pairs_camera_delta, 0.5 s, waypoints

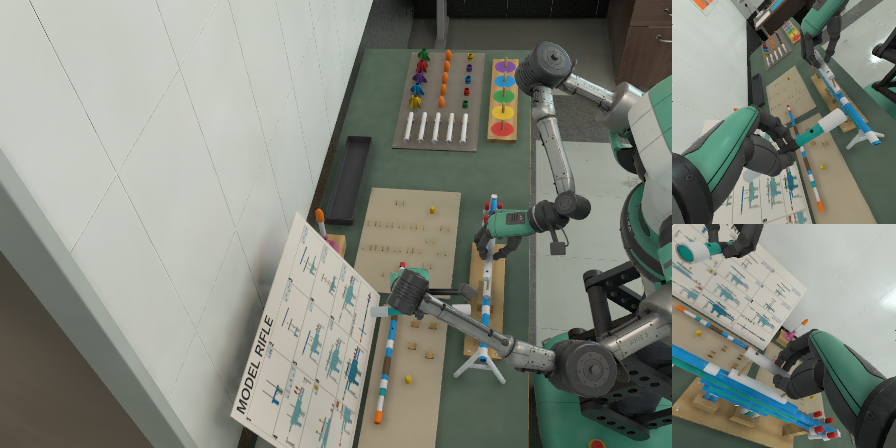R 347 67 1470, -15 62 77, -96 -27 3, 10, tips 16 33 124, 24 59 125, 6 58 126, -9 40 61, -20 38 56. L 170 170 1328, 12 67 73, -8 74 -67, 11, tips 15 -31 124, 23 -58 125, 6 -57 126, -9 -40 61, -20 -38 57. Base. Camera 2188, -12 -67 -74

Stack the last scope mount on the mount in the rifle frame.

R: position x=+2 y=+7 z=+9 rotation rx=+0.7 ry=-1.5 rz=-3.1 grip=-10 thumb thumb_x=+1 thumb_y=+14 thumb_z=-5 index index_x=-1 index_y=-5 index_z=-2 middle middle_x=+0 middle_y=-7 middle_z=-3 ring ring_x=+0 ring_y=+0 ring_z=+0 little little_x=+1 little_y=+0 little_z=+0 | L: position x=+0 y=+0 z=+0 grip=-11 thumb thumb_x=+1 thumb_y=-11 thumb_z=-3 index index_x=-1 index_y=+4 index_z=-1 middle middle_x=+0 middle_y=+6 middle_z=-3 ring ring_x=+0 ring_y=+0 ring_z=-1 little little_x=+0 little_y=-1 little_z=+0 | base forward=+0 left=+0 turn_left=+0.0
